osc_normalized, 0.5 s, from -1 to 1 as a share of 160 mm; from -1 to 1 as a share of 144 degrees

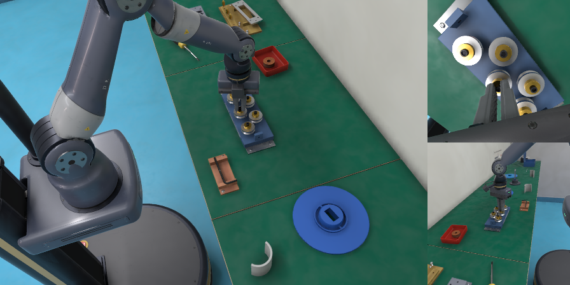R 513 123 63, 0 1 -100, 91 -42 -1, 9. Base. Camera 290 -576 844, 11 60 -79, 95 -30 -10

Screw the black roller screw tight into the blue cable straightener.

[0.000, -0.001, -0.002, 0.000, 0.001, -0.023, 0.69, 0.000, 0.000, 0.000]
